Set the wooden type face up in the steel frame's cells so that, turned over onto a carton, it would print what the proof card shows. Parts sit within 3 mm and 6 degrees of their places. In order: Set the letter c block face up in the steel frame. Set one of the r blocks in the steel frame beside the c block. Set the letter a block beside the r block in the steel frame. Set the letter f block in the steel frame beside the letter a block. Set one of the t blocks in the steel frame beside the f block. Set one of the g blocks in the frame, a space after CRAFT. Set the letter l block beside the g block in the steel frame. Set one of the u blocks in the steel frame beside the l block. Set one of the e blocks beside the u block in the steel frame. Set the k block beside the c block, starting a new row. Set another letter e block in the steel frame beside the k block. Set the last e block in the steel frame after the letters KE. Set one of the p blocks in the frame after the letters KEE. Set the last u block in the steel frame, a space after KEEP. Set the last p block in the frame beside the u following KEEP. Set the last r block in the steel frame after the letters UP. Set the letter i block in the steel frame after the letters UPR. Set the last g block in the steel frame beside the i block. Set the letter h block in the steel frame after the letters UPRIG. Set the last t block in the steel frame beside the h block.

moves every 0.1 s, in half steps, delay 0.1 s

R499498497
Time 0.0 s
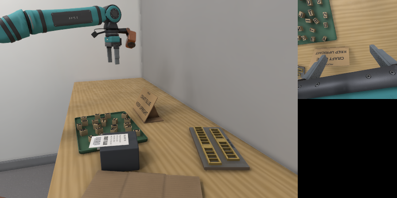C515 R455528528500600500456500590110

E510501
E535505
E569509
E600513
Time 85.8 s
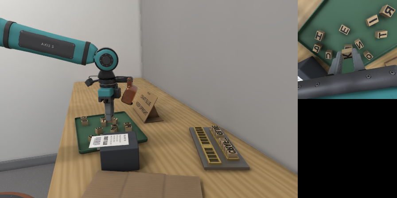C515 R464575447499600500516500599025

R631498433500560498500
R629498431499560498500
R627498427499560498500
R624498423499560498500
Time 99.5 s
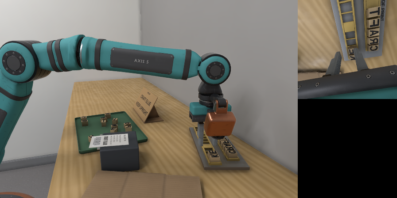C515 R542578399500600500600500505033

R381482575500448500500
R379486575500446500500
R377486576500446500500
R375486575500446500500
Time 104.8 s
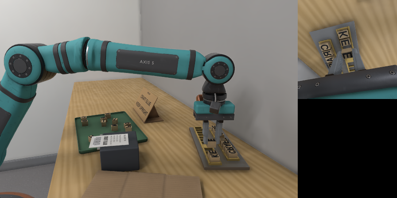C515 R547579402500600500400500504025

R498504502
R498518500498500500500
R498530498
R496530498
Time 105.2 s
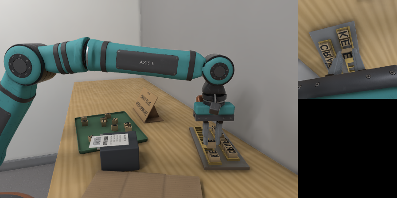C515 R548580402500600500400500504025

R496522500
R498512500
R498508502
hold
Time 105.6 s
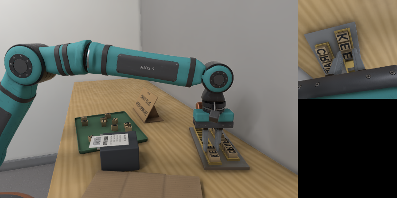C515 R547585401500600500400500504025

R496498502500500500510
hold
hold
hold
hold
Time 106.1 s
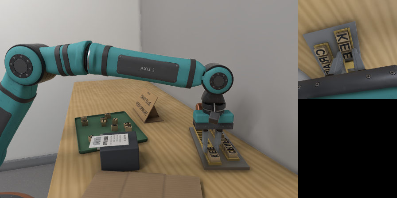C515 R547586402500600500400500504025

hold
R498484500
R498464500
R490452504
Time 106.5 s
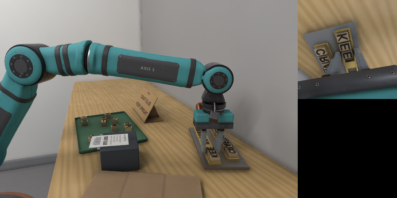C515 R548585402500600500400500504035

R479456515
R455466534
R428478555500498500500
R405484572500496500500
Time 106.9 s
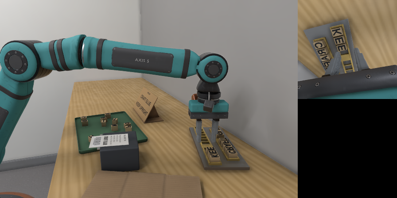C515 R542578405500600500400500504035

R389490584500496500500
R384496587500496500500
R382498588502496500500
R381498587502496500500
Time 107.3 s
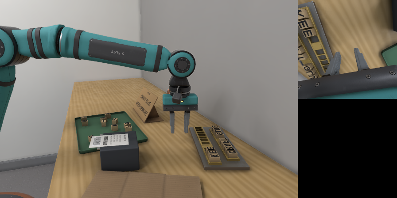C515 R522577421500600499400500501035

R380496589502496500500
R382498590500496500500
R381502589500496500500
R385510586500496502500
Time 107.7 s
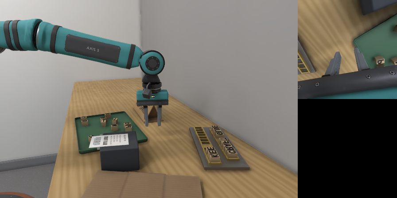C515 R500577438501600499400501498035

R390514582502496502500
R410520567502496502500
R434524550
R463522528
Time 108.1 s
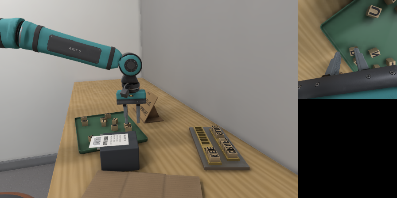C515 R481581452500600500400500496035

R483512513
hold
hold
hold
R498510498
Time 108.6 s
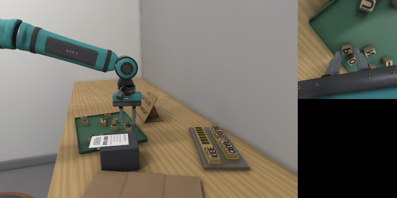C515 R478583454500600500400500495035

R498522498
R498526498
R498518500
R498510500
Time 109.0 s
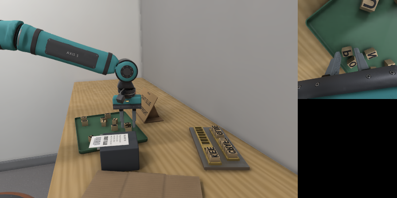C515 R478587454500600500400500495035

R498502500500500500465
hold
R498498500
hold
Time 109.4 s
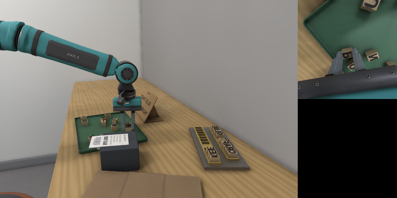C515 R478588454500600500400500495025

R498494500
R498470500
R500446498
R510436490
R527442481
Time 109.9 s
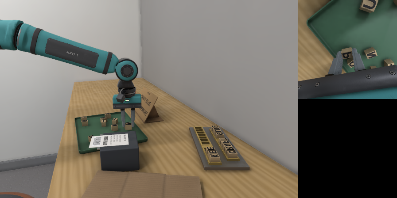C515 R478584454500600500400500495025

R556460463500502500500
R581474446
R601488430500504500500
R609492424498504498500
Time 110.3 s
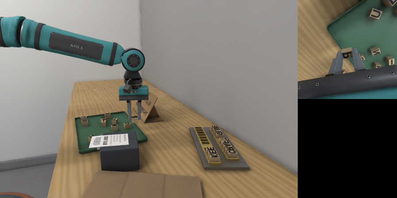C515 R487576448499600500400499496025

R613496422498504498500
R614496423498504498500
R615498422
R615498421500504498500
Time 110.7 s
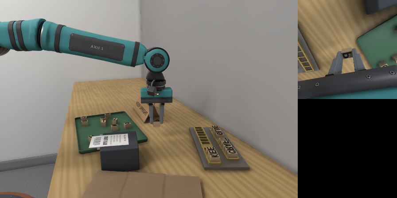C515 R509575433500600500400500499025

R614500423500504498500
R612504424498504500500
R607508427498504500500
R597510433498504498500
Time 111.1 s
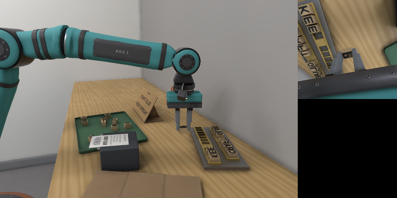C515 R531575418500600501400500501025

R575510448
R547510467500502498500
R522508485
R506502496
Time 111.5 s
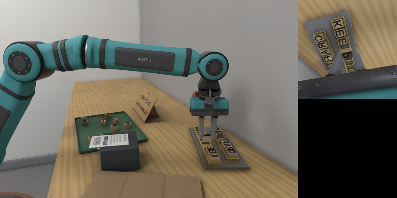C515 R547578408500600500400500503025

hold
hold
R498496500
R498504500
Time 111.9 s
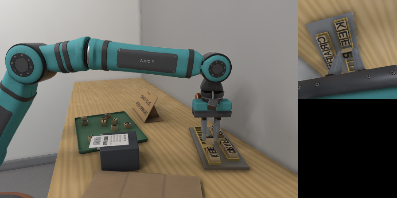C515 R548579407500600500400500504025

R498520502
R498530502498500500500
R498532502
R498524502
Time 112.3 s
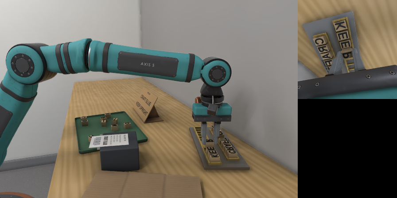C515 R548583407500600500400500504025

R496514500
R496508500
R498502500
R498498502500500500510
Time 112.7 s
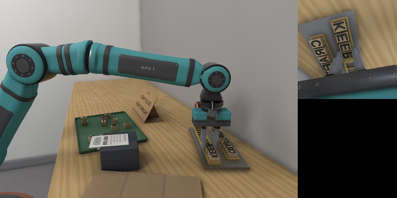C515 R548586407500600499400500504025

hold
hold
R498496500
R498484500
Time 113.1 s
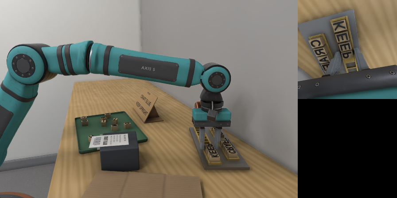C515 R548587407500600499400500504035

R498464500
R490452504500502500500
R476454513500504500500
R451466530500508500500
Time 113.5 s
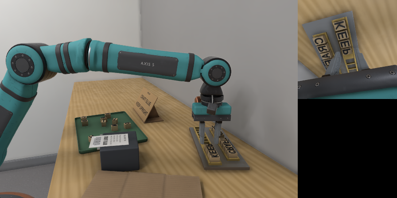C515 R547581408500600500400500504035

R420476550500512500500
R392484563500516500500
R375490569500518498500
R367496567500520500500
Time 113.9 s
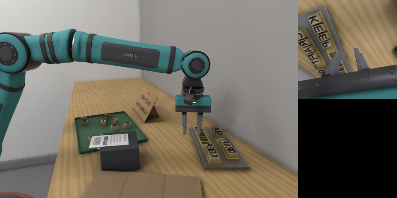C515 R532577417500600499401500513035

R361496560502522500500
R357496550502522500500
R353496538502520500500
R350498528500520502500
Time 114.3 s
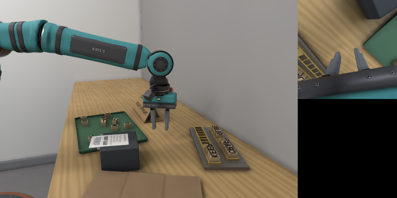C515 R506577428501600500404501527035

R349504519501520502500
R354510510501520502500
R361516504500520500500
R384520501500516500500
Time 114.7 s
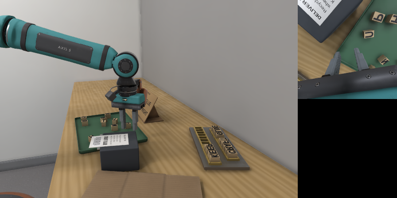C515 R478579431500600500408500539035

R415524500500512500500
R451520499
R479512499
hold
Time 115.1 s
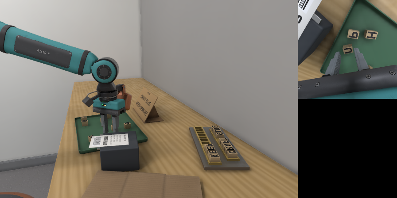C515 R463583431501600500411501545035

R498498501
hold
R498498501
R498510501
R497522499
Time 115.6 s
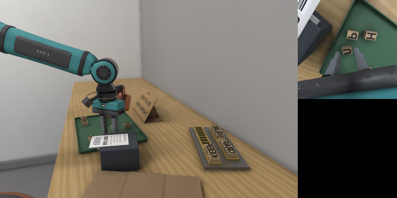C515 R463583431500600500411500545035

R497524499
R498518501
R498510501
R498504501500500500465
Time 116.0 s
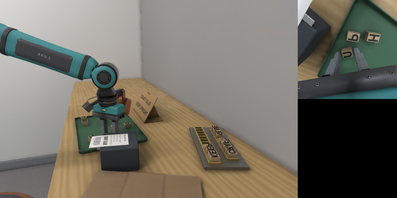C515 R463588431500600500411500545035

R497498499
hold
hold
R498492501
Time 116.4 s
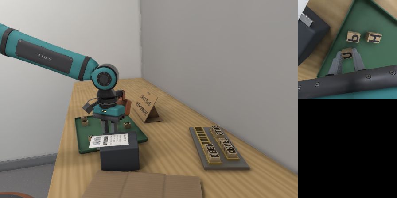C515 R463588431500600500411500545025

R498470501
R500446500500498500500
R513434498
R533436495500494500500
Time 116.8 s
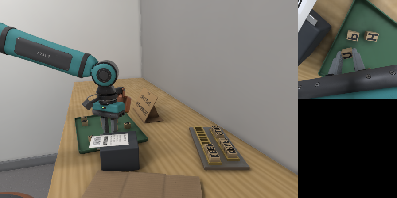C515 R463584431500600500411500545025

R569448490500490500500
R598458486500486500500
R622472483500482500500
R635486479500480500500
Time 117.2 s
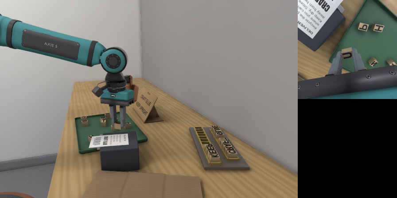C515 R474573429500600500408500540025

R639498477500480500500
R641506478499480498500
R641510480499480498500
R640512481499478498500
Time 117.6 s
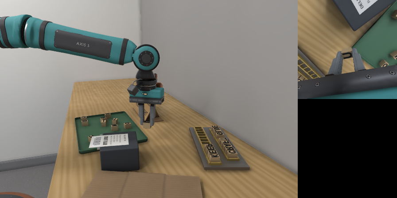C515 R501572425499600500404499527025

R639512480500478498500
R639512479500480498500
R630512480500482498500
R621512483500482498500
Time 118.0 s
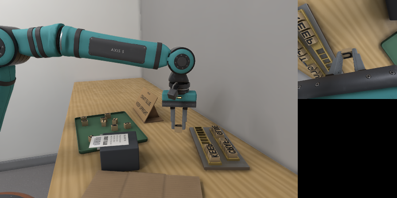C515 R528575421500600500401500514025

R589512488500486498500
R560512491500490498500
R526506497
R508500500
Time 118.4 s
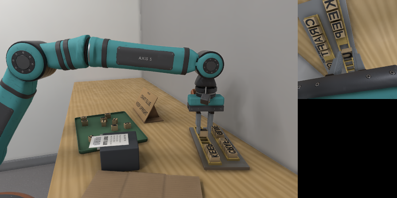C515 R547578418500600500400500504025

hold
R498498500
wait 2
R498512500498500502500
R498526500
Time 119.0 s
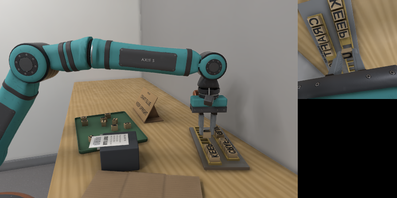C515 R548579418500600500400500503025

R498536500
R496528500
R496518500
R498510502
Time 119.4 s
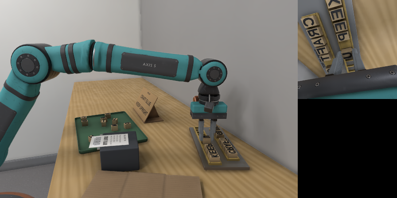C515 R548585418499600499400499503025

R498508500
R498500500500500500510
R496498500500502500509
hold
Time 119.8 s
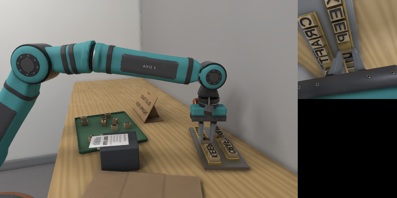C515 R548586418499600499400499503025

R498496502500500500500
R498492502
R498474502
R494456502500500498500
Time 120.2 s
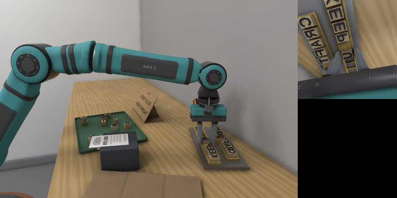C515 R548587418499600500400499504034

R482450505498504498500
R466458511496508498500
R437470523492518500500
R408476532488524501500
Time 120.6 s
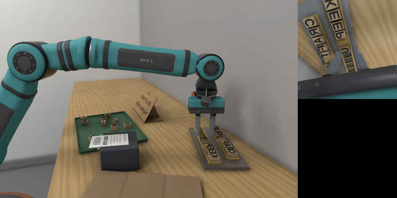C515 R546579419500600499400500506034

R383480539484530503500
R372482536482532504500
R366484534483534505500
R363484528483534506500
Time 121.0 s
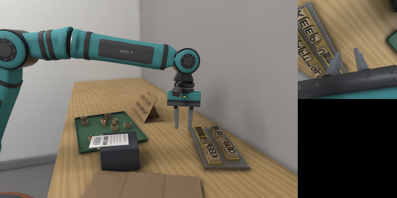C515 R526576425497599489403500524034

R360484522483534507500
R360486514484534508500
R358490505484534509500
R357494496485536510500
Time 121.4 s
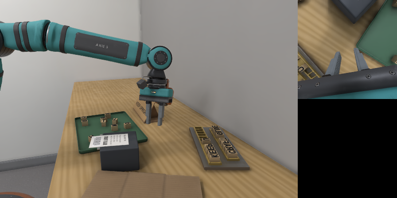C515 R500574429490597480411500545034

R357502488485536511500
R359512485486534512500
R367524482487532512500
R380532481489530512500
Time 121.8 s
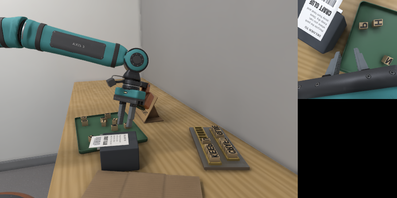C515 R473574428479594474423501564034

R409536484493524510500
R438532489496516507500
R470522494
R487508497
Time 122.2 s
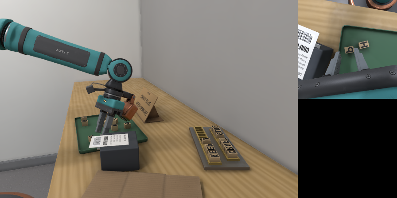C515 R455581425469591473435501576034

hold
hold
hold
R499510502
R499522502
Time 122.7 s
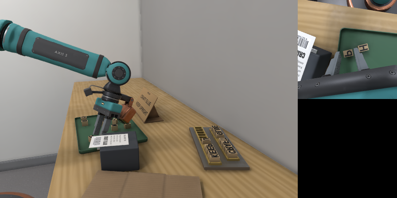C515 R454582424468591473435500576034

R497526500
R497520500
hold
R500502500500500500466
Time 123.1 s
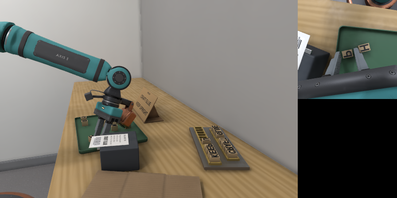C515 R454587424468591473435500576034

hold
hold
R497498500
R497494500
R497472500
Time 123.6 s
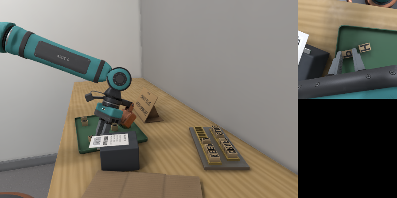C515 R454587424468591473435500576025

R499446502500502500500
R512436505500510500500
R529442509500524500500
R562458519500546500500
